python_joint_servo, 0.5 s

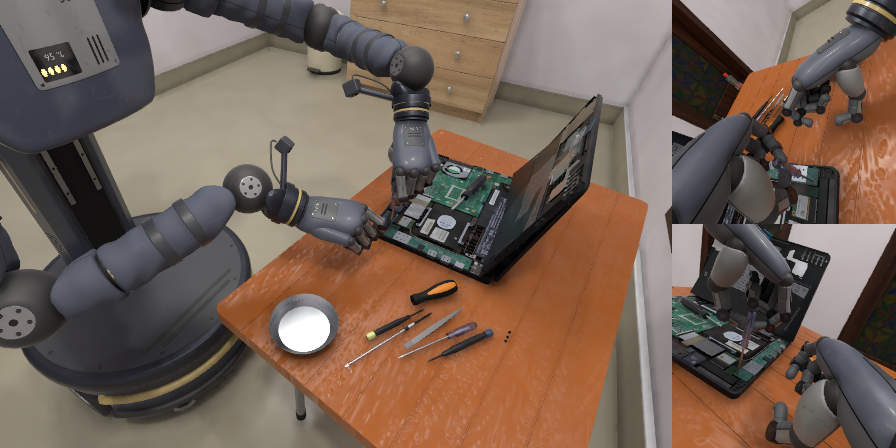R joints 29 5 -62 96 -12 -54 69, 519 149 545, 29 44 -85, 91 14 38, 17, tips 17 25 106, 17 69 107, 6 44 74, -10 40 66, -21 40 59. L joints 49 55 -53 96 87 -58 -30, 546 224 588, 2 -4 -100, -52 85 -4, 1, tips 17 -34 106, 19 -55 108, 6 -45 63, -10 -43 56, -22 -42 51. Torso joints 391. Camera 690 -290 1003, -34 65 -68, 87 49 3
right.servo_j([0.505, 0.094, -1.082, 1.673, -0.213, -0.943, 1.206])
right.gripper.move(0.017)
right.move_thumb(0.017, 0.025, 0.106)
right.move_index(0.017, 0.069, 0.107)
right.move_middle(0.006, 0.044, 0.074)
right.move_ring(-0.010, 0.040, 0.066)
right.move_little(-0.021, 0.040, 0.059)
left.servo_j([0.856, 0.952, -0.934, 1.677, 1.513, -1.015, -0.517])
left.gripper.move(0.001)
left.move_thumb(0.017, -0.034, 0.106)
left.move_index(0.019, -0.055, 0.108)
left.move_middle(0.006, -0.045, 0.063)
left.move_ring(-0.010, -0.043, 0.056)
left.move_little(-0.022, -0.042, 0.051)
torso.move(0.391)

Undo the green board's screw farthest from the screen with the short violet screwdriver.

right.servo_j([0.506, 0.093, -1.082, 1.671, -0.212, -0.943, 1.206])
right.move_thumb(0.017, 0.024, 0.107)
right.move_ring(-0.010, 0.040, 0.065)
left.servo_j([0.751, 0.965, -0.925, 1.952, 0.763, -1.078, 0.649])
left.gripper.move(0.000)
left.move_thumb(0.020, -0.056, 0.093)
left.move_index(0.024, -0.034, 0.090)
left.move_ring(-0.010, -0.043, 0.055)
left.move_little(-0.021, -0.042, 0.051)
